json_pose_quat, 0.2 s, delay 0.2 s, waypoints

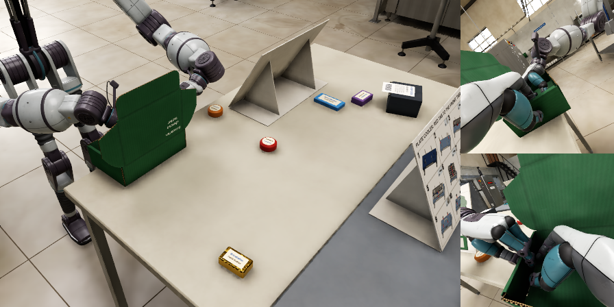R 612 92 828, -3 70 -71, 100 4 0, 21, tips 21 29 153, 22 87 154, 9 54 93. L 606 120 847, 3 -44 -90, -4 90 -44, 0, tips 24 -49 150, 25 -73 153, 9 -56 79. Base. Camera 1503 -543 1618, -52 57 -63, 74 67 0
{"right": {"position": [0.612, 0.092, 0.828], "rotation": [0.274, -0.643, -0.666, -0.262], "gripper": 0.021, "thumb": [0.021, 0.029, 0.153], "index": [0.022, 0.087, 0.154], "middle": [0.009, 0.054, 0.093]}, "left": {"position": [0.606, 0.120, 0.847], "rotation": [0.010, -0.020, 0.974, -0.227], "gripper": 0.000, "thumb": [0.024, -0.049, 0.150], "index": [0.025, -0.073, 0.153], "middle": [0.009, -0.056, 0.079]}, "base": [0.000, 0.000, 0.000]}

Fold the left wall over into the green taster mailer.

{"right": {"position": [0.610, 0.101, 0.825], "rotation": [0.274, -0.642, -0.667, -0.260], "middle": [0.008, 0.054, 0.093]}, "left": {"position": [0.606, 0.118, 0.845], "rotation": [0.011, -0.021, 0.971, -0.240], "thumb": [0.028, -0.070, 0.142], "index": [0.028, -0.049, 0.143], "middle": [0.009, -0.055, 0.080]}}
